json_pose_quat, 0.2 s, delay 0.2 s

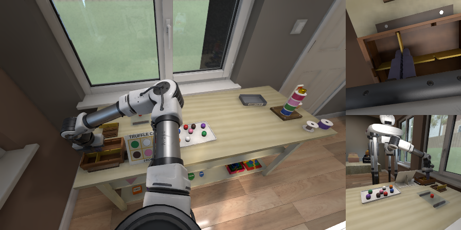R 702 240 794, 22 -1 -97, -5 -100 0, 2. Base. Camera 250 -22 1371, 71 -19 -68, -26 -97 0
{"arm": {"position": [0.702, 0.240, 0.794], "rotation": [0.003, 0.993, -0.025, 0.113], "gripper": 0.002}, "base": [0.000, 0.000, 0.000]}

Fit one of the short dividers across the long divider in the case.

{"arm": {"gripper": 0.013}}
